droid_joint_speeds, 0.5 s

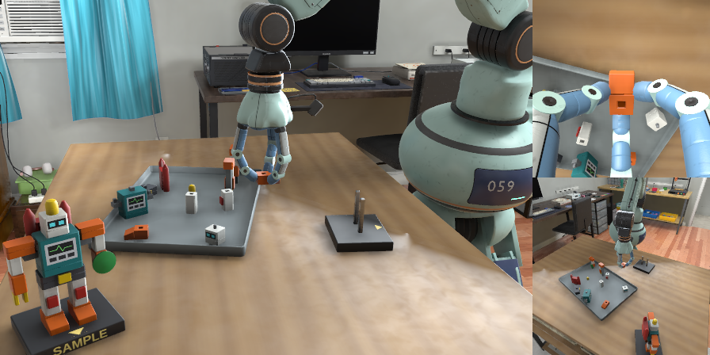R joints 71 42 86 9 49 -50, 166 -541 100, -1 0 -100, 90 -44 -1, 23, tips 0 -19 147, 17 10 146, -16 10 146. Torso joints 269. Base. Camera 1053 -667 423, -93 14 -35, 14 99 1

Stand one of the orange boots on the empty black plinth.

[-0.31, -0.46, 0.70, 0.04, -0.25, 0.44, 0.94, 0.000, 0.000, 0.000, 0.000, 0.000, 0.000, 0.000, 0.000, 0.000, 0.000, 0.000, 0.000, 0.000]
